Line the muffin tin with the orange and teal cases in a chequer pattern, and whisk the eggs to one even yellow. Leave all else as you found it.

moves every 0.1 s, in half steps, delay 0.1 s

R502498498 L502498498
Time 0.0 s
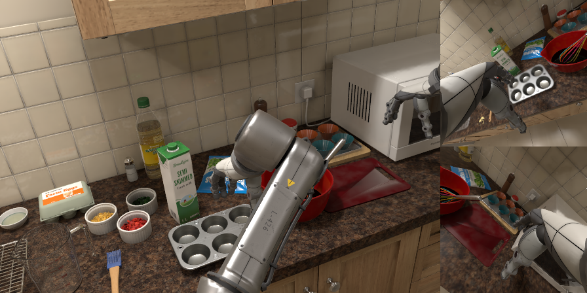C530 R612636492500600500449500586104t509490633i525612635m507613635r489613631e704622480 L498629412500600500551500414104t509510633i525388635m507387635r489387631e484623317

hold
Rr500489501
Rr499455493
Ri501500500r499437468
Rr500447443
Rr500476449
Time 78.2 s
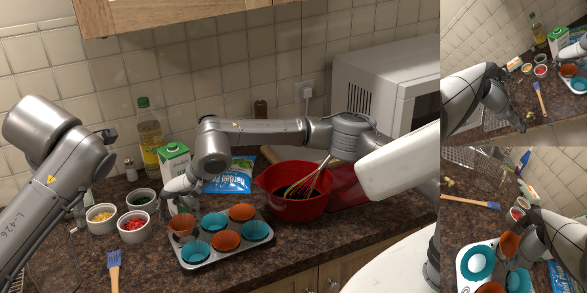C530 R458664445501600500408501539068t512508634i526592635m507594635r489544567e565620457 L423608394500600500551500414104t509510633i525388635m507387635r489387631e410602299

R506498500
R506498500
hold
R504498500
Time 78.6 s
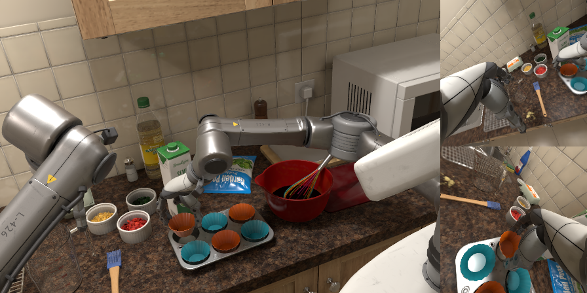C530 R458664446501600500408501539068t512508634i526592635m507594635r489544567e566620457 L423608394500600500551500414104t509510633i525388635m507387635r489387631e410602299

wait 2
R504514508500500502500
R503532516
R503540516
R503534510
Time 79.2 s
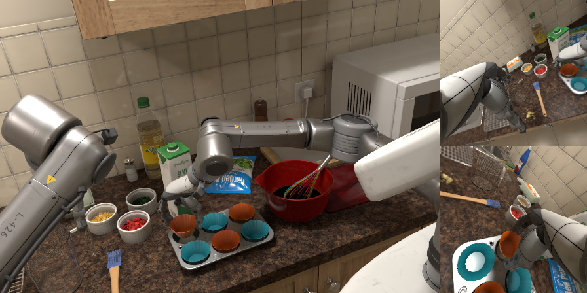C530 R458669448500600500408500540068t512508634i526592635m507594635r489544567e567623458 L423608394500600500551500414104t509510633i525388635m507387635r489387631e410602299

R504526504
R502518500
R502508498
hold
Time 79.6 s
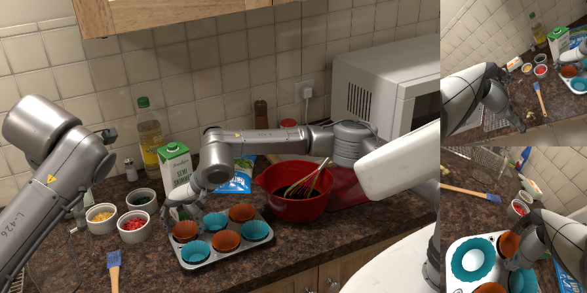C530 R458674449500600500408500539068t512508634i526592635m507594635r489544567e567626457 L423608394500600500551500414104t509510633i525388635m507387635r489387631e410602299

hold
Rt499503500i499499500r500500499
Rt500501500i500499500m500499500r500500499
Rt500499500i500501500m500501500r500500501
Rr500500501
Rt500499500i500502500m500501500
Rt500499500m500502500
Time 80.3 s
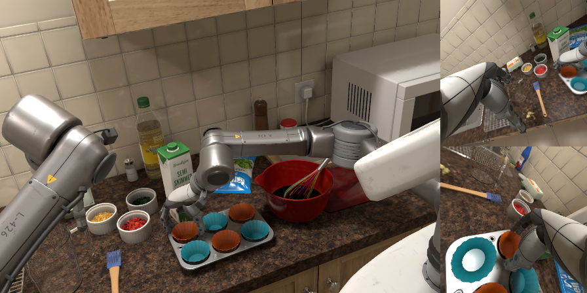C530 R458674449500600500408500539070t512507634i526593635m507595635r489544568e567626457 L423608394500600500551500414104t509510633i525388635m507387635r489387631e410602299

Rt499497500i500503500m500504500
Rt499494500i500507500m500507500r500500501
Rt499491500i500510500m500509500r500499502
Rt499492500i500509500m500508500r500499503
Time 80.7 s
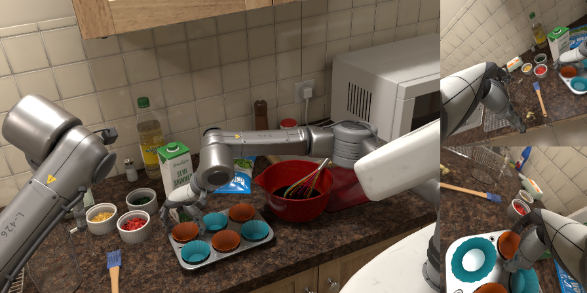C530 R458674449500600500408500539080t511503634i526598635m507600635r489544568e567626457 L423608394500600500551500414104t509510633i525388635m507387635r489387631e410602299

Rm500504500
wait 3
R504496500
R504486500
R502472498
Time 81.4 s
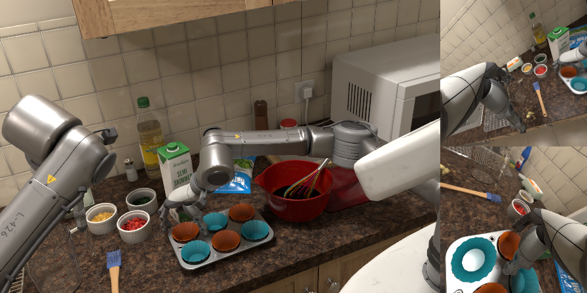C530 R458674449500600500408500539093t510496634i526605635m507606635r489543571e567625458 L423608394500600500551500414104t509510633i525388635m507387635r489387631e410602299

R502454498
R502444498
R504448500
R504460500
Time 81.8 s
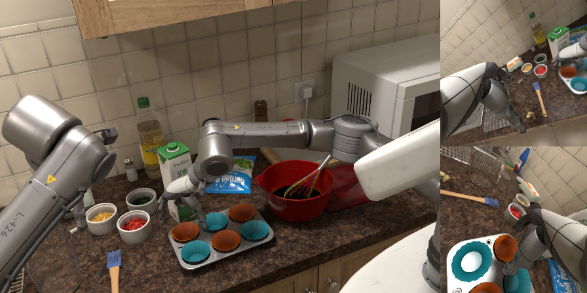C530 R458665449500600500408500539093t510496634i526605635m507606635r489543571e567620458 L423608394500600500551500414104t509510633i525388635m507387635r489387631e410602299

R504478500
hold
hold
hold
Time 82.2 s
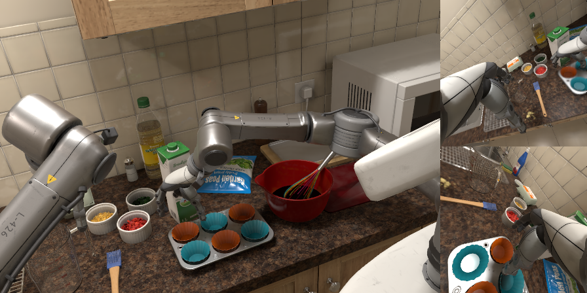C530 R458661449500600500408500539093t510496634i526605635m507606635r489543571e567618458 L423608394500600500551500414104t509510633i525388635m507387635r489387631e410602299

R514480503498504504500t501504500i499496500m500497500
R530462510494510506500t501507500i499493500m500493500
R559448523487516509500t502510500i500490500m500490500
R584448535483520513500t502510500i500489500m500489500e587504527
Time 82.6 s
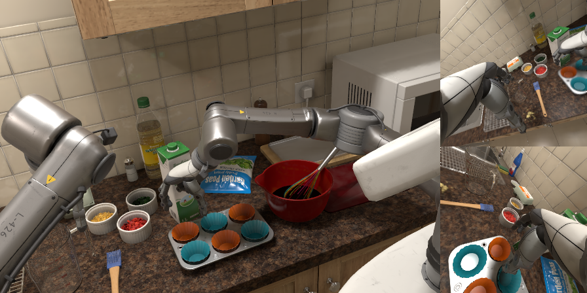C530 R464655451496600496411498545079t511503634i525598635m507599635r489543571e574616460 L423608394500600500551500414104t509510633i525388635m507387635r489387631e410602299

R602454541481522513500t502511500i500489500m500489500e605512528
R610462544479522513500t502511500i500489500m500489500
R612468544479522513500t502510500i500495500m500490500
R610470542479522513500t500503500i500495500m500495500
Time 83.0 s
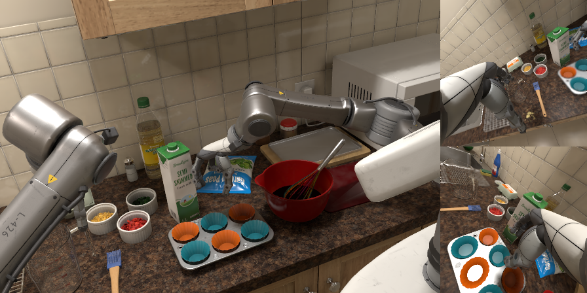C530 R485647459484597484420496559053t513516634i525585635m507585636r489543571e598618465 L423608394500600500551500414104t509510633i525388635m507387635r489387631e410602299

R612474542479524513500t500502500i500496500m500496500
R612478544479524513500i500498500
R614480544479522513500t500509499i500496499m500495498r500500498
R614480544479522513500t500501500i500499500m500499500r500500501
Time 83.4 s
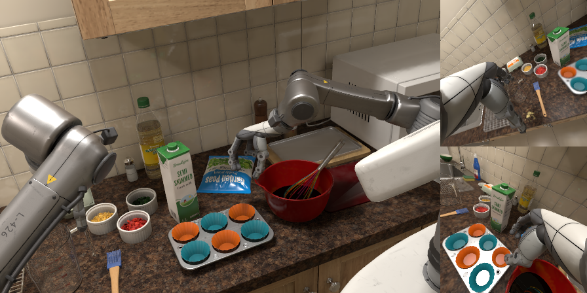C530 R504642467472593475430498571048t513518634i525582635m507582635r489543571e617619465 L423608394500600500551500414104t509510633i525388635m507387635r489387631e410602299

R614482544479522513500t500503500i500498500m500499500r500500501
R614484544481522513500t500498501i500501501m500502501
R614486544481522513500i500501500
R612488542481522513500
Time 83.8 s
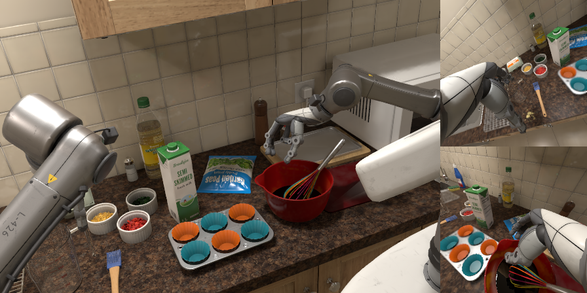C530 R529638477457585468443503582044t514521634i525581636m507581635r489543571e648620455 L424608394500600500551500414104t509510633i525388635m507387635r489387631e410602299

R612490542479524513500t500499500
R612492542479524513500
R612494542479522513500
R612494540481522515500
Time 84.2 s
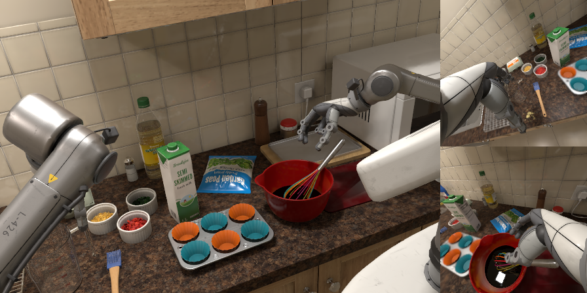C530 R549636485445576465456509589045t514520634i525582635m507581635r489543571e663618446 L424608394500600500551500414104t509510633i525388635m507387635r489387631e410602299

R610498540481522513500
R606502538481522513500
R585508529485518511500
R557512517490512507500
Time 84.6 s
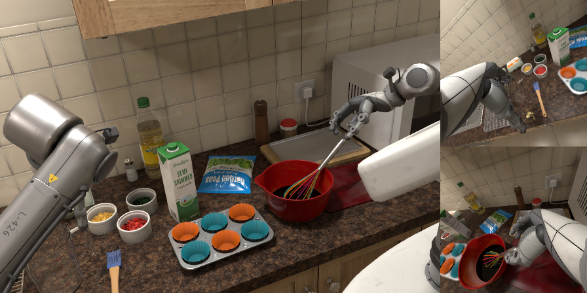C530 R571636494433565465469518593046t513520634i525582635m507581635r489543571e677615433 L424608394500600500551500414104t509510633i525388635m507387635r489387631e410602299

R528510507
R508504500498502500500
hold
hold
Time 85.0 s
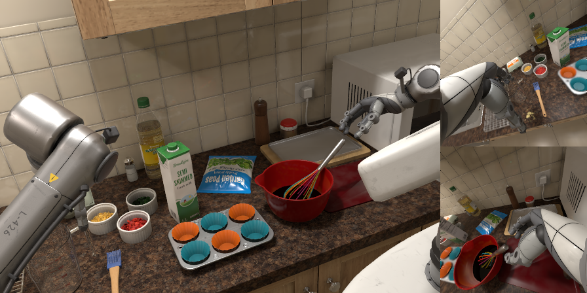C530 R576637496430562466472520594046t513520634i525582635m507581635r489543571e681614429 L424608394500600500551500414104t509510633i525388635m507387635r489387631e409602300

hold
hold
R500498496
R498498494
hold
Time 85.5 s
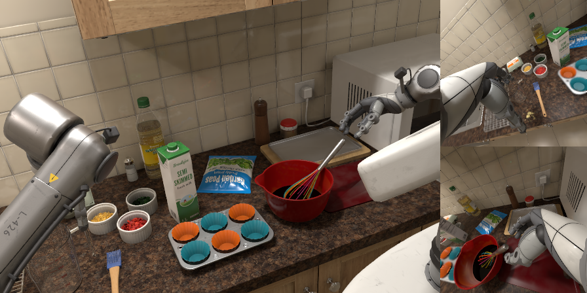C530 R576637495430563466472520594046t513520634i525582635m507581635r489543571e681614429 L424608394500600500551500414104t509510633i525388635m507387635r489387631e409602300

hold
hold
R485512489t501504500i500497500m500497500e493504510 Le500490498
R467526482t501507500i500494500m500493500e491512514
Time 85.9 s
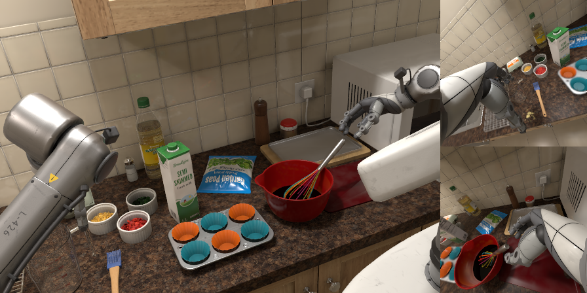C530 R576638495430563466472520594046t514520634i525582635m507581635r489543571e681614428 L424608394500600500551500414104t509510633i525388635m507387635r489387631e409602300

R457534478502498500500t501505500i500491500m500495500e487518517
R457536480t501504500i500496500m500495500
R465528482t501504500i500496500m500495500
R473522485i500497500
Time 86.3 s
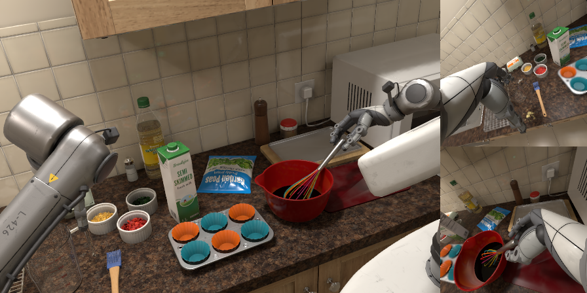C530 R566646491430563465472520594031t515527634i525574635m507574635r489543571e678617432 L423608394500600500551500414104t509510633i525388635m507387635r489387631e410601299

R481516487t500502500i500499500m500499500
R487510489t501509498i500496499m500496498r500500498
Rt500501500i500501500m500499500r501500500
R498500496t500505499i500498500m500497499r500500499
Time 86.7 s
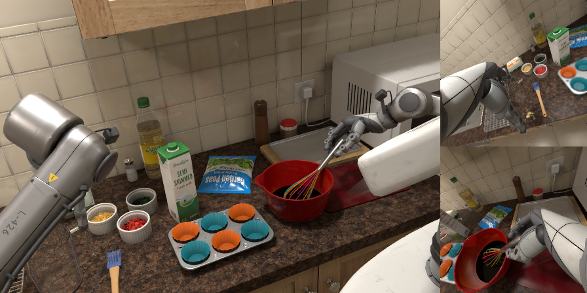C530 R563648489430563466472520594021t516533633i525571635m507570634r489543570e677619433 L424608394500600500551500414104t509510633i525388635m507387635r489387631e410601299

Rt499497501i500501501m500502501r500500501
hold
Rt501505501i500494500m500494501
Rt501508500i500494500m500494501
Rt501508500i500494500m500494501
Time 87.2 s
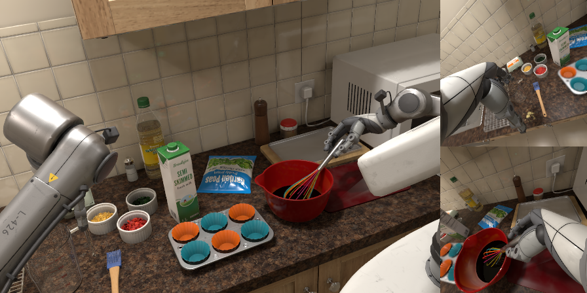C530 R563648489430563466472520594018t516534635i526568636m507567636r489543571e677619433 L424608394500600500551500414104t509510633i525388635m507387635r489387631e410601299

Ri499494500m500494499
Rt501506500i499494500m500492499
Rt501508499m500491498
Rt502511497
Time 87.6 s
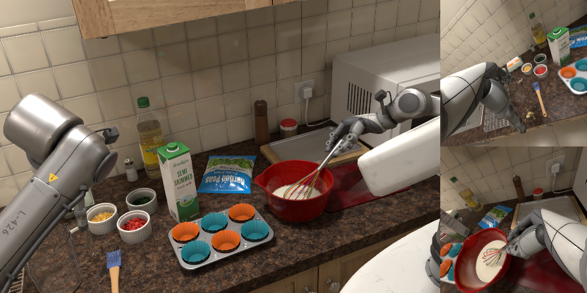C530 R563648489430563466472520594010t516536636i525562636m507564637r489543571e677619433 L424608394500600500551500414104t509510633i525388635m507387635r489387631e410601299

Ri500496498m499493497
Rt502510497i500495498
Rt502510496
hold
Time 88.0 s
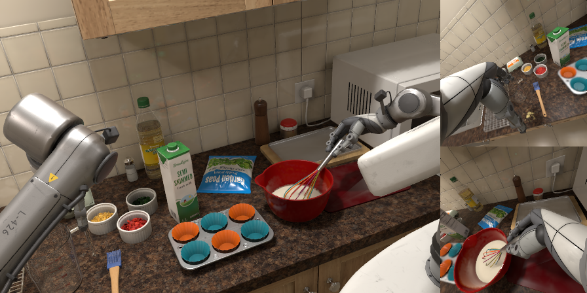C530 R563648489430563466472520594008t516537635i526560635m506564637r489543571e677619433 L424608394500600500551500414104t509510633i525388635m507387635r489387631e410601299

hold
hold
hold
hold
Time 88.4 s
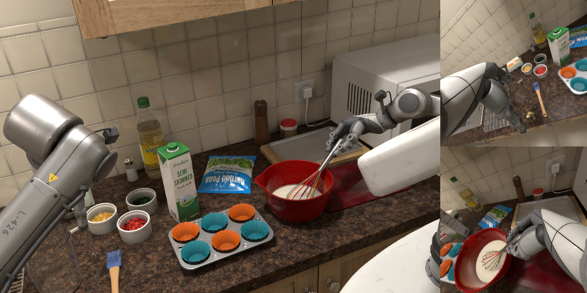C530 R563648489430563466472520594008t516537634i526560635m506563637r489543571e677619433 L424608394500600500551500414104t509510633i525388635m507387635r489387631e410601299

R496486496502500494500
R488474491507500486500
R477460485511500479500
R469454480513500473500
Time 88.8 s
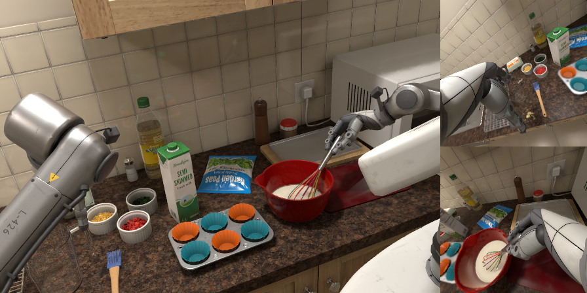C530 R561645488436570468473518595008t516537634i526560635m506563637r489543571e675614435 L424608394500600500551500414104t509510633i525388635m507387635r489387631e410601299

R463452478516500469500
R459454480516500467500
R457458478516500467500
R455464476516500467500
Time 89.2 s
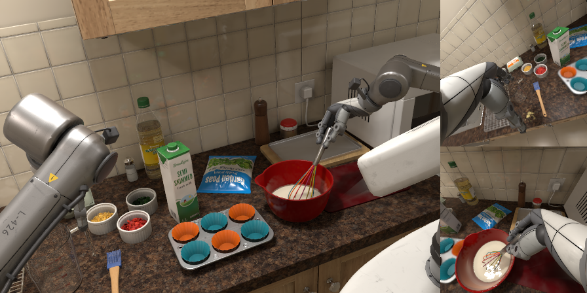C530 R554637485451584476477514596008t516537634i526560635m506563637r489543571e668609442 L424608394500600500551500414104t509510633i525388635m507387635r489387631e410601299

R455470474518500467500
R453472473518500467500
R451478473516498467500
R449484473516498467500
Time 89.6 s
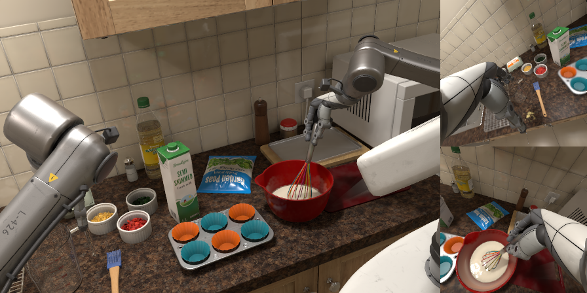C530 R546632481472595487480508598008t516537634i526560635m506563637r489543571e652605453 L424608394500600500551500414104t509510633i525388635m507387635r489387631e410601299

R449490473516500467500
R453494473516500469500
R463498478511500477500
R475502485509500484500
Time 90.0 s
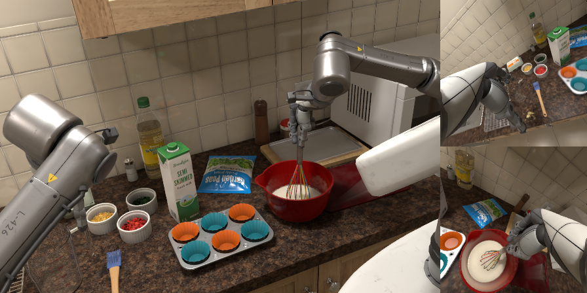C530 R536631476495600497480502598008t516537634i526560635m506563637r489543571e631600460 L423608394500600500551500414104t509510633i525388635m507387635r489387631e410601299

R490504491505500490500
hold
hold
hold
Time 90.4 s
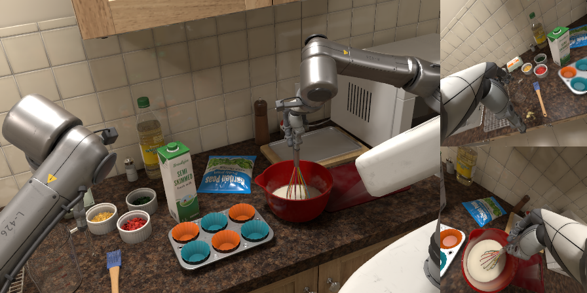C530 R534631475501600500481500598008t516537634i526560635m506563637r489543571e624598462 L423608394500600500551500414104t509510633i525388635m507387635r489387631e410601299

R502498498
hold
hold
hold
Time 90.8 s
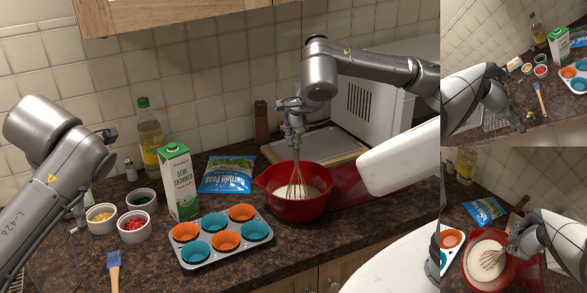C530 R534631475501600500481500598008t516537634i526560635m506563637r489543571e624598462 L423608394500600500551500414104t509510633i525388635m507387635r489387631e410601298

hold
hold
hold
hold
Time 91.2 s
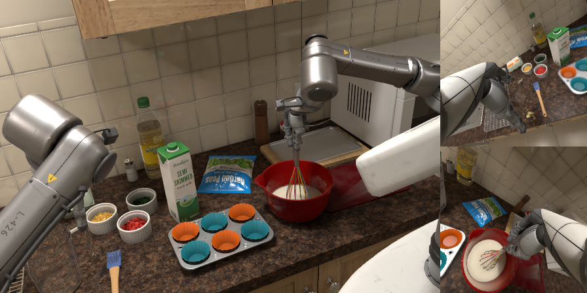C530 R534631475501600500481500598008t516537634i526560635m506563637r489543571e624598462 L423608394500600500551500414104t509510633i525388635m507387635r489387631e410601298

hold
hold
hold
hold
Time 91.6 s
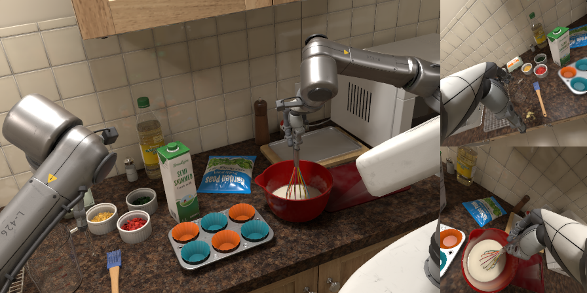C530 R534631475501600500481500598008t516537634i526560635m506563637r489543571e624598462 L423608394500600500551500414104t509510633i525388635m507387635r489387631e410601299

hold
hold
hold
hold
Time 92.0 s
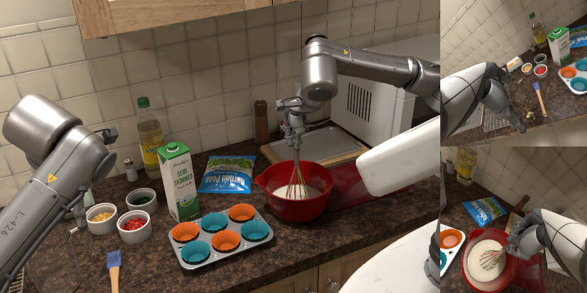C530 R534631475501600500481500598008t516537634i526560635m506563637r489543571e624598462 L423608394500600500551500414104t509510633i525388635m507387635r489387631e410601299

hold
hold
hold
hold
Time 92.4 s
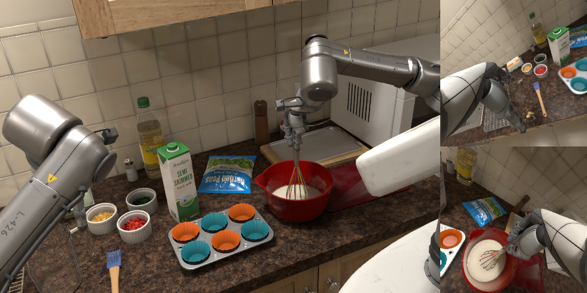C530 R534631475501600500481500598008t516537634i526560635m506563637r489543571e624598462 L423608394500600500551500414104t509510633i525388635m507387635r489387631e410601299

hold
hold
hold
hold
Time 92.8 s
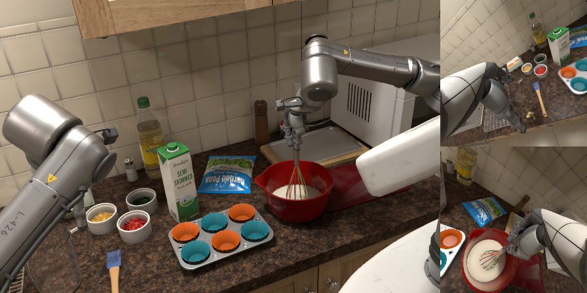C530 R534631475501600500481500598008t516537634i526560635m506563637r489543571e624598462 L423608394500600500551500414104t509510633i525388635m507387635r489387631e410601299

hold
hold
hold
hold
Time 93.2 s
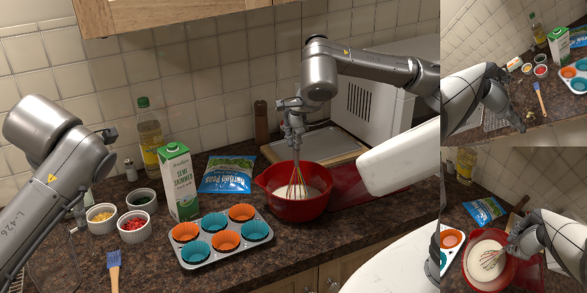C530 R534631475501600500481500598008t516537634i526560635m506563637r489543571e624598462 L423608394500600500551500414104t509510633i525388635m507387635r489387631e410601299

hold
hold
hold
hold
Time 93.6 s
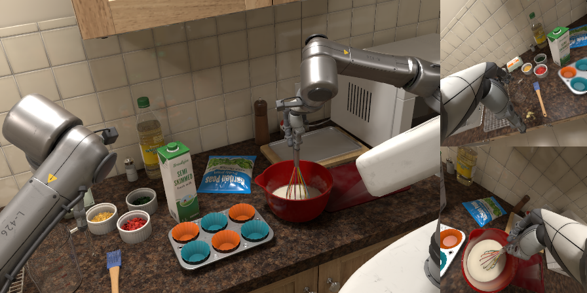C530 R534631475501600500481500598008t516537634i526560635m506563637r489543571e624598462 L423608394500600500551500414104t509510633i525388635m507387635r489387631e410601299

hold
hold
hold
hold
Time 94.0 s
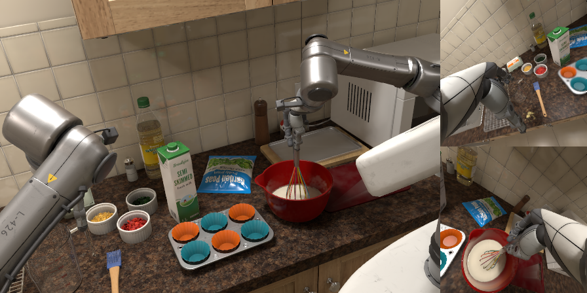C530 R534631475501600500481500598008t516537634i526560635m506563637r489543571e624598462 L423608394500600500551500414104t509510633i525388635m507387635r489387631e410601299

hold
hold
hold
hold
